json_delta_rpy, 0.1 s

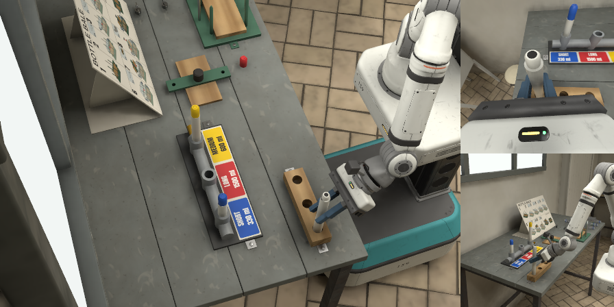R 466 319 113, 80 5 -59, 7 -100 1, 21. Base. Camera 937 976 1617, -19 -49 -85, -94 34 1

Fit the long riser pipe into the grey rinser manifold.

{"arm": {"position": {"x": 0.1, "y": 0.0, "z": 2.6}, "grip": 0.00}}
